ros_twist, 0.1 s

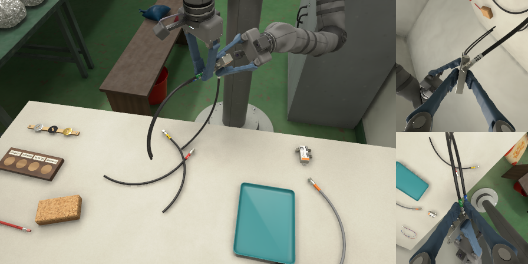R 666 -79 278, -4 3 -100, -65 -76 1, 10. L 640 -43 283, 76 -64 13, 56 54 -62, 16. Camera 1228 13 753, -61 -13 -78, -16 99 -4

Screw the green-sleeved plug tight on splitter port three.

right_twist: {linear: {x: 0.000, y: 0.000, z: 0.000}, angular: {x: 0.00, y: 0.00, z: 0.00}}
right_gripper: {position: 0.007}
left_twist: {linear: {x: -0.020, y: -0.024, z: -0.001}, angular: {x: 1.67, y: -1.47, z: 0.24}}
left_gripper: {position: 0.000}
